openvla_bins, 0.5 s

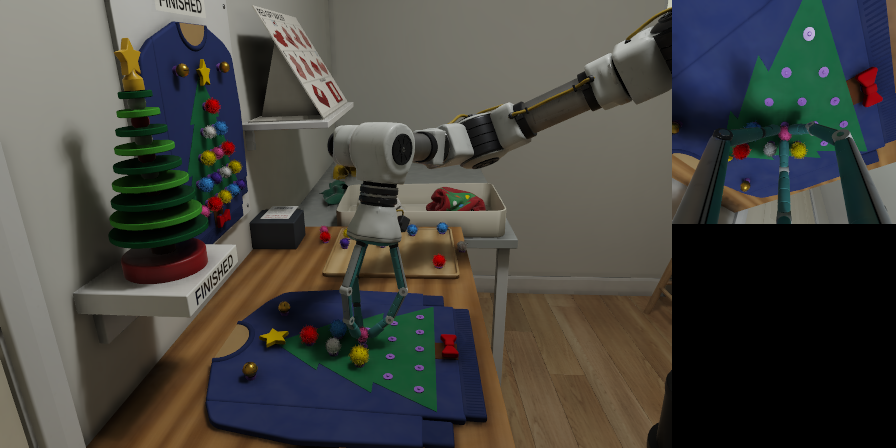R 43 170 782, -11 99 12, 35 15 -92, 15, tips 0 -13 199, 12 7 199, -13 8 199. Base. Camera 1281, -6 -94 -32

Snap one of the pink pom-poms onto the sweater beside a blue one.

128 133 130 129 129 129 1 128 128 128 128 128 128 128 129 127 128 128 128
